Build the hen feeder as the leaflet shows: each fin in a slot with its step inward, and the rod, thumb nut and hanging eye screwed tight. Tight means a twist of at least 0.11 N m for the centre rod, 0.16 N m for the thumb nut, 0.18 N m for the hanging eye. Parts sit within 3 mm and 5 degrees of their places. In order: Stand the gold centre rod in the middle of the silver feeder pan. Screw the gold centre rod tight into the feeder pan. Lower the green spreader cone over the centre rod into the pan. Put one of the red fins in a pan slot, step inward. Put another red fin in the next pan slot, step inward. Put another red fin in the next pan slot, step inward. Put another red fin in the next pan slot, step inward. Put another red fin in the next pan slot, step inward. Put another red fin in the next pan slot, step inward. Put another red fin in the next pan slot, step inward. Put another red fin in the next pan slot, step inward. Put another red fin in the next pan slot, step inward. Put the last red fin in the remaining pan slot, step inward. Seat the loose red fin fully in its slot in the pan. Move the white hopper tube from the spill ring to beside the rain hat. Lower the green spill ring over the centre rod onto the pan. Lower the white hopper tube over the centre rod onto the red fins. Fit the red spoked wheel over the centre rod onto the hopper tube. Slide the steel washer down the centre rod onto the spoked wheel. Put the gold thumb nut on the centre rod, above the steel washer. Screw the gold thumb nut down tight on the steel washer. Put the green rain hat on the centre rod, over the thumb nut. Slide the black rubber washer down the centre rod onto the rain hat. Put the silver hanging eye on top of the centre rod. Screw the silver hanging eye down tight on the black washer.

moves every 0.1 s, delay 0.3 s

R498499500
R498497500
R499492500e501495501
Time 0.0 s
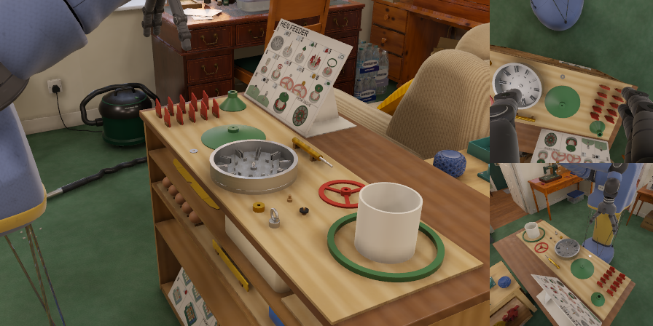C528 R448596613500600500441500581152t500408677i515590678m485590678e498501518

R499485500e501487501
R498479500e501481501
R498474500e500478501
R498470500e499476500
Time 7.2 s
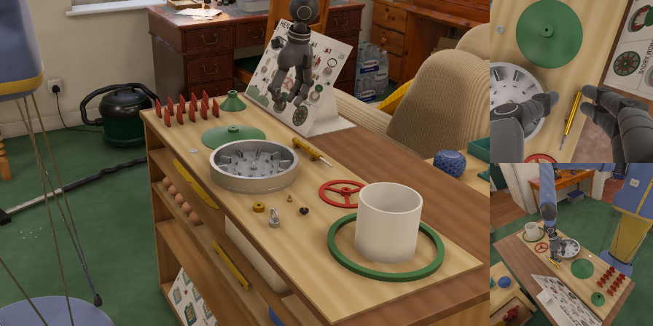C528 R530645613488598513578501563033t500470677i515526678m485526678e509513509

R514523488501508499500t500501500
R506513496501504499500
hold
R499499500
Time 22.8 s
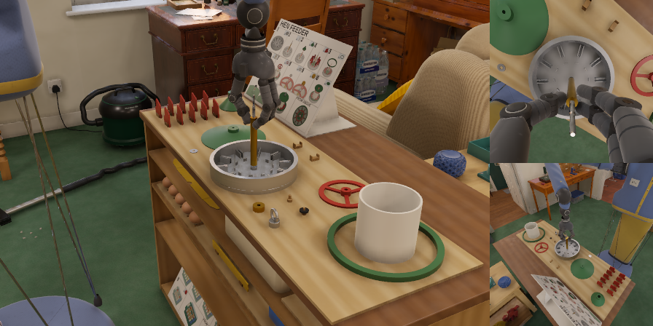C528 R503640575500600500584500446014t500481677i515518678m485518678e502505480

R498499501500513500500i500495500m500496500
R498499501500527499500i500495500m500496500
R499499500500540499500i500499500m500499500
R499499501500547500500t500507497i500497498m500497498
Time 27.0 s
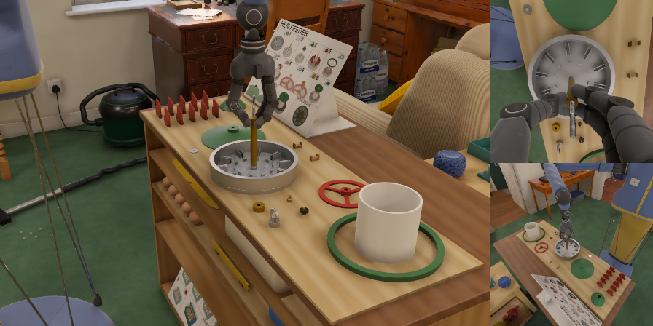C528 R503641575500600499596500527003t500483676i515508677m485509677e502527474

R499498501500497500500t500498500i500503500m500503500
R499498501500495500500t500497500i500504500m500504500
R499498501500490500500t500495499i500510500m500509500
R499498501500475500500t500494500i500511501m500510501
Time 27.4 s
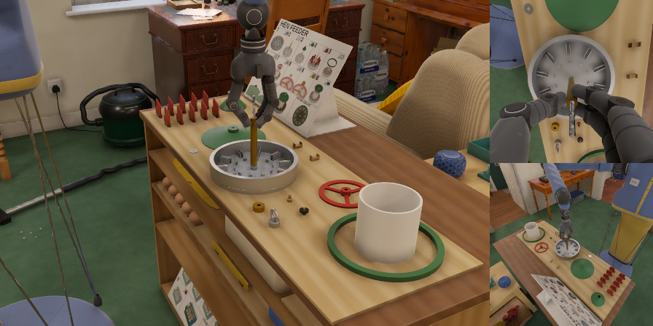C528 R503640575500600499596500530006t500481677i515509677m485510677e502525474

R499499501500460500500t500497500i500508501e500497497
R498499500500454500500t500501501m500503501
R498499500500452500500e499495499
R498500500500452500500t500502500
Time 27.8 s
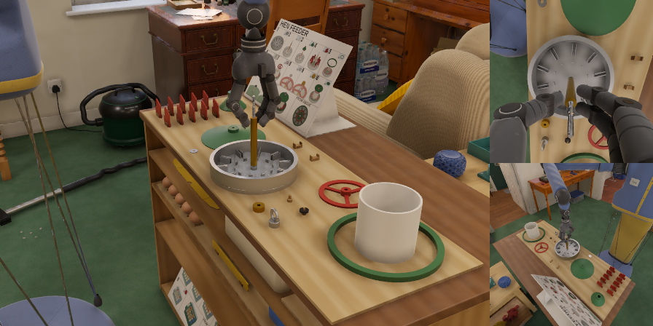C528 R503640576500600499585500553021t500475676i515519678m485519677e502524474

R499497501500452500500
R499496501500452500500e500492501
R498499500499452500500
R499499500500452500500
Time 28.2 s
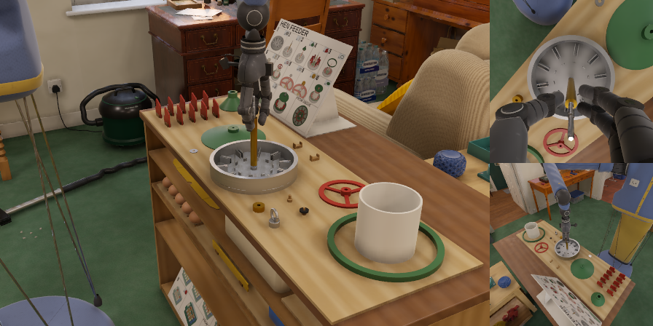C528 R503641575500600500530500595021t500477677i515521678m485521678e502522474

R499500501500451500500e499497498
R499498501500452500500
R498497501500452500500
R499497500500452499500e500493502
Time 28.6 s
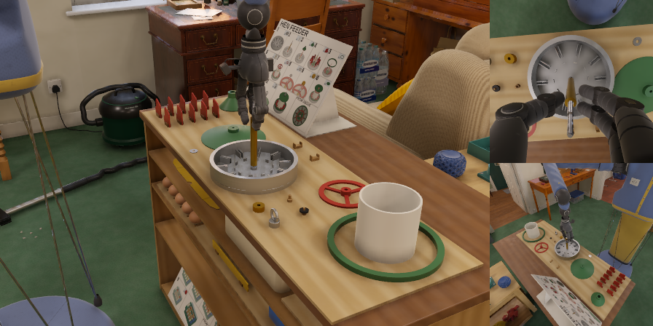C528 R503641575500600500461500592021t500478676i515521678m485521678e502520475

R499499500500452499500
R499499501500451500500
R498500500499451500500e500497500
R499498500500452500500
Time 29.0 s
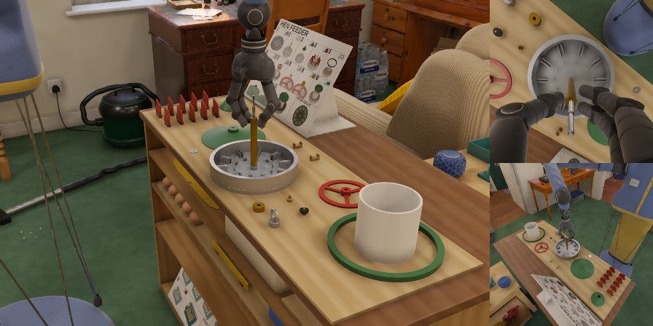C528 R503640575500600500411500545021t500478676i515521678m485521678e502517476

R498498501500452500500e500494503
R498499500500452500500
R499498501500452499500
R499499500500451500500e499494500
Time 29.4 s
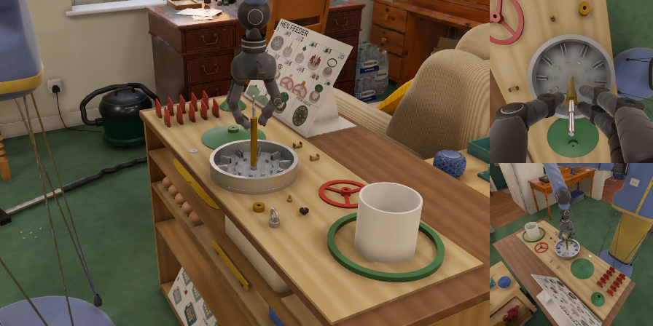C528 R503640575499600500403499476021t500478676i515521678m485521678e502515477

R499498500500450500500
R498498500499450500500
R498498501499450500500e501493504
R498499501500449500500
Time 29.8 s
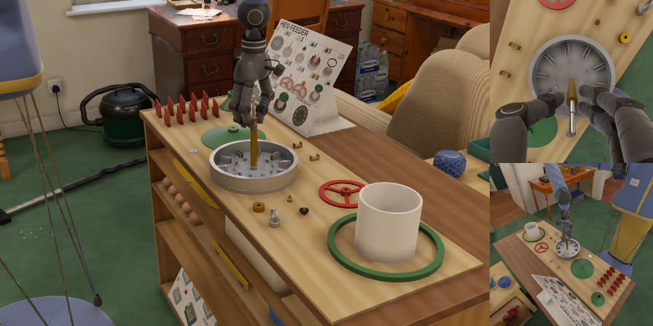C528 R503641575500600499443499418021t500478676i515521678m485521678e502512478

R499499501500449500500
R498499500500450500500e499493500
R499498500500450500500
R499498500500449500500
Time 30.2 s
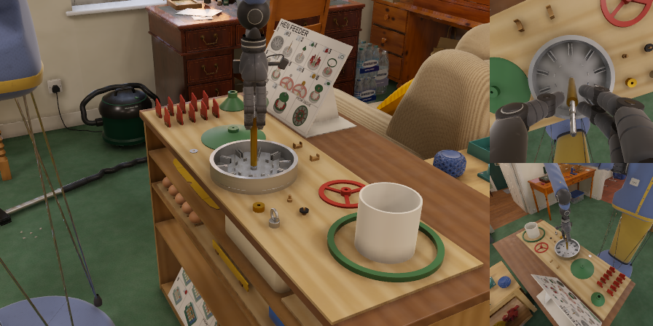C528 R503640576500600499513499401021t500478676i515521678m485521678e502508480

R498498500500449500500e499493502
R498498501500450500500
R499498501500450500500
R499499500500462500500
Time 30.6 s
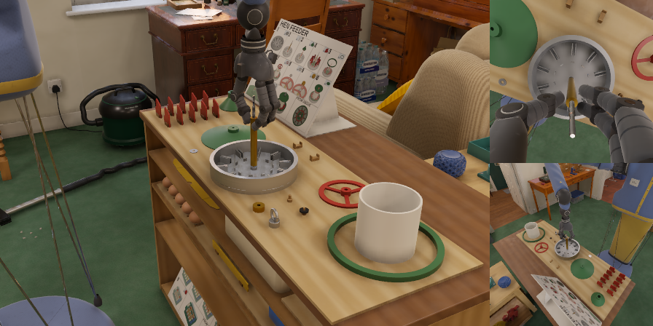C528 R503641575500600499577499436021t500478676i515521678m485521678e502505481

R499498500500483500500
hold
R499499501
hold
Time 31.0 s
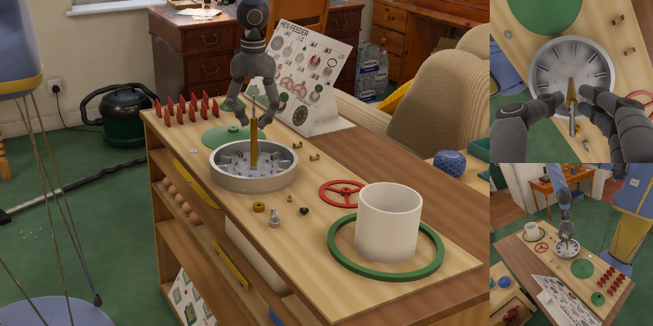C528 R503640575500600500600500491021t500478676i515521678m485521678e502503481

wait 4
R499498499t500505500i500495500m500495500
hold
R498499500500501500500t500505500i500495500m500495500
R498499500500502500500t500499500i500495500m500495500
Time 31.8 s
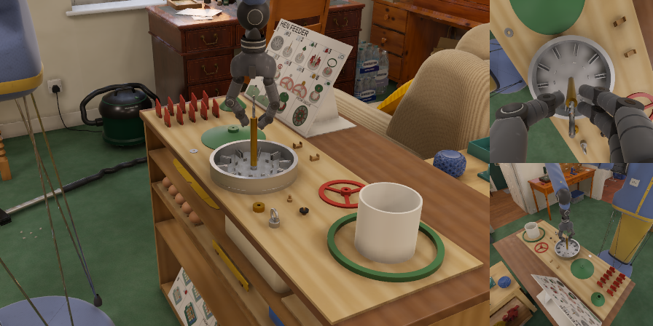C528 R503640575500600500600500491021t500478676i515521678m485521678e502503482

R499499500500502500500i500495500m500495500
R499498500500502500500i500495500m500495500
Ri500495500m500494500
R499498500499502499500t500501500i500499500m500498500
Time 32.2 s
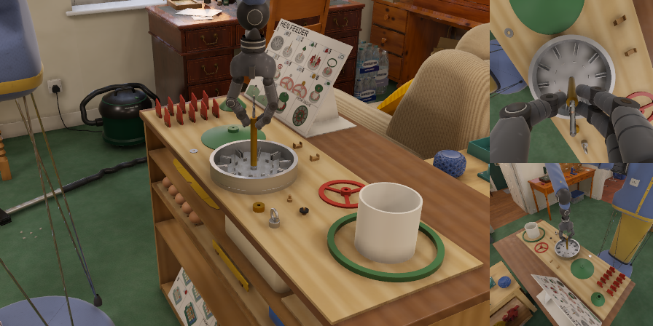C528 R503640575500600500600500490011t500481677i515515678m485515678e502503481

R499499500499507499500t500506498i500495498m500497498e501500501
R498499501500514500500t500510497i500493497m500495497
R498499501500527500500
R499498500500540500500t500510496i500492496m500495498e500508496
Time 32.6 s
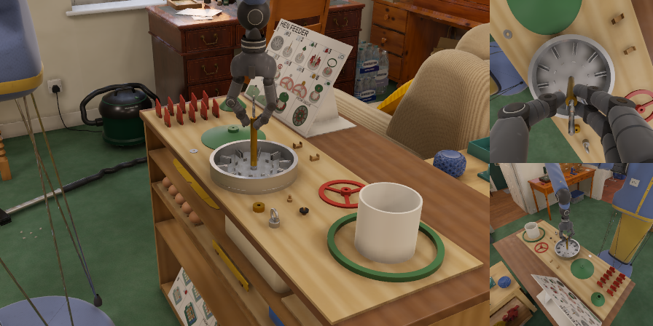C528 R503640575500600499599500487009t500479677i515512679m485509678e502503481

R499498500500547500500t500511495i500490495m500494497
R499498500500549499500t500513494i500489495m500493497e500508495
R499498500500549499500t500516493i500487494m500492496
R499498500500549500500t500518492i500486494m500492496e499507493
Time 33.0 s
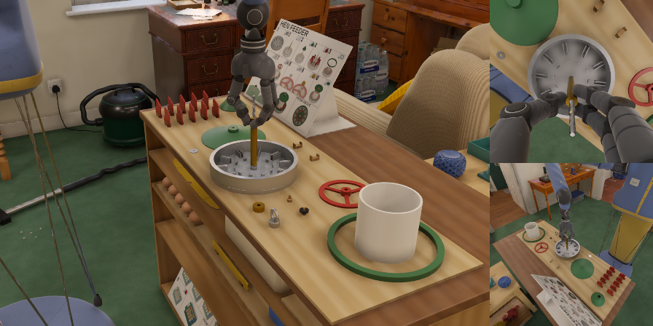C528 R503640575500600499588500452005t500482676i515511678m485507677e502504481

R499498500500549500500
R500498500500549499500
R500498499500549499500m500493497e500508495
R499498499500549500500
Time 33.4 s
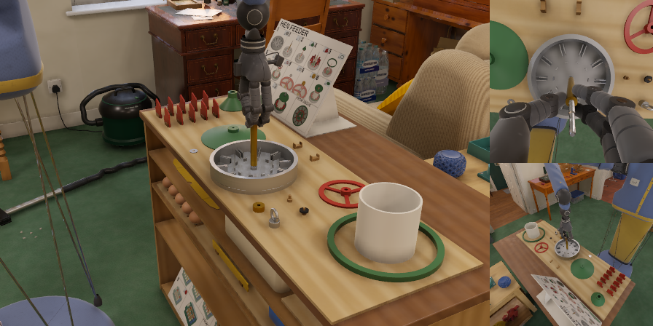C528 R503641575500600499535499406003t500482676i515510678m485506676e502507480

R499498499500550500500
R499498499500549500500e499508495
R499498499500549499500
R499498499500549499500
